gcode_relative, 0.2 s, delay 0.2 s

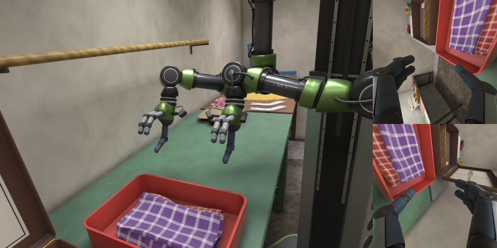R 530 -259 238, 72 48 -51, 42 28 86, 80, tips 0 -49 146, 12 47 147, -12 48 146. L 398 -58 239, 72 48 -50, -42 -28 -86, 79, tips 0 49 146, 12 -48 146, -12 -48 147. Base. Camera 739 405 521, -43 -84 -33, -87 48 -10

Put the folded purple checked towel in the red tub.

T1 G91 G1 X-0.9 Y-0.3 Z0.4 A0.0 B0.0 C0.0 S80.2
T2 G91 G1 X-0.9 Y-0.2 Z0.3 A0.0 B0.0 C0.0 S79.9
M100 (base) -52.3 0.6 -2.0
